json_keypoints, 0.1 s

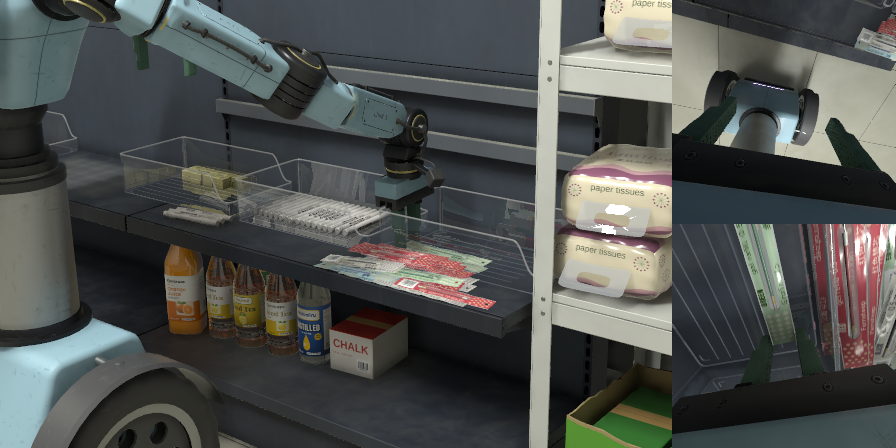R 556 -354 30, 5 0 -100, -100 1 -5, 29. L 288 -50 355, 0 0 -100, 0 -100 0, 110. Camera -955 -1504 678, 72 62 -31, 65 -76 -3
{"right": {"points": [550.4, -354.1, 150.3, 580.7, -354.5, 31.6, 531.8, -354.1, 29.2]}, "left": {"points": [287.8, -50.0, 474.9, 287.7, -115.0, 354.9, 287.7, 15.0, 355.0]}}

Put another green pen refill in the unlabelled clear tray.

{"right": {"points": [549.3, -352.3, 145.1, 587.4, -353.5, 26.9, 523.5, -352.9, 23.6]}, "left": {"points": [287.6, -50.1, 474.9, 287.6, -115.1, 354.9, 287.5, 14.9, 354.9]}}
